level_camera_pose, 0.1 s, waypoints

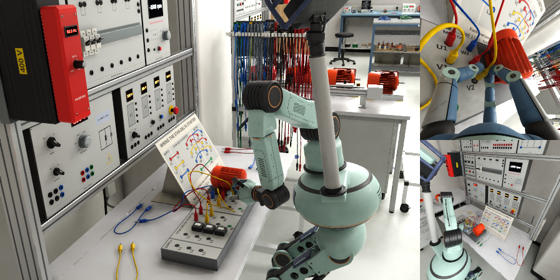R 70 789 1491, -53 31 79, 77 -23 60, 5, tips 0 -21 146, 5 0 147, -5 2 148. Base. Camera 881, -1 36 93, 100 3 0
R518697623447531579577477560005t500500500i500500500m500500500 B500500500

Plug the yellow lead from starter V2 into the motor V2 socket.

R517698623447531579577477560012t500512495i481493488m519489486
